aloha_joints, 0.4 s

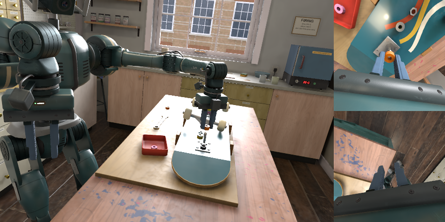R joints 125 46 -125 80 -65 87 -122, 519 -327 238, 0 0 -100, -53 -85 0, 26. L joints 90 35 -84 64 -92 96 -8, 584 266 150, -1 0 -100, 59 80 -1, 23. Torso joints 418. Base. Camera 946 -551 492, -53 78 -32, 81 58 10
[1.565, 0.615, -1.470, 1.118, -1.614, 1.669, -0.134, 0.21, 2.189, 0.802, -2.185, 1.396, -1.137, 1.518, -2.131, 0.23, 0.418, 0.000, 0.000, 0.000]

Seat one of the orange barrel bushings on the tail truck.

[1.554, 0.618, -1.471, 1.121, -1.619, 1.654, -0.135, 0.00, 2.188, 0.802, -2.184, 1.395, -1.136, 1.518, -2.131, 0.23, 0.418, 0.000, 0.000, 0.000]
